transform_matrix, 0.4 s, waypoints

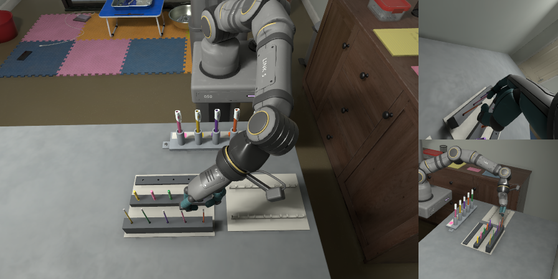R 628 -54 117, 3 -10 -99, 28 -95 11, 6, tips 14 26 90, 15 53 92, 6 36 62. Base. Camera 839 -30 602, -62 -1 -79, 0 100 -2
matrix: 0.960 0.278 0.033 0.628 0.280 -0.954 -0.104 -0.054 0.003 0.110 -0.994 0.117; gripper: 0.006; thumb: 0.014 0.026 0.090; index: 0.015 0.053 0.092; middle: 0.006 0.036 0.062
base: 0.000 0.000 0.000

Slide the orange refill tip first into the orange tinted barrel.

matrix: 0.960 0.279 0.033 0.632 0.281 -0.954 -0.105 -0.052 0.002 0.110 -0.994 0.099; index: 0.015 0.053 0.091
